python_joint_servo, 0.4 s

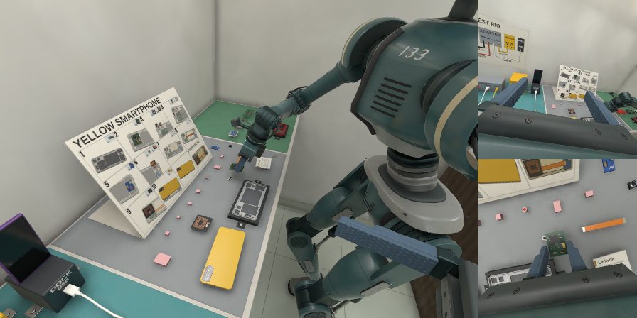R joints 32 33 -59 115 -156 96 76, 413 -142 54, 34 -9 -94, -26 -97 0, 35. L joints -18 29 66 124 -70 75 -38, 334 427 369, 86 -50 -7, -50 -86 5, 110. Torso joints 408. Base. Camera 412 519 546, 1 -82 -58, -100 -5 6
right.servo_j([0.552, 0.579, -1.034, 2.011, -2.718, 1.680, 1.328])
right.gripper.move(0.035)
left.servo_j([-0.312, 0.515, 1.151, 2.158, -1.221, 1.308, -0.665])
left.gripper.move(0.110)
torso.move(0.408)
base.move(0.000, 0.000, 0.000)

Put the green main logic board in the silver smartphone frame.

right.servo_j([0.773, 0.398, -1.362, 1.943, -2.655, 1.722, 1.631])
right.gripper.move(0.033)
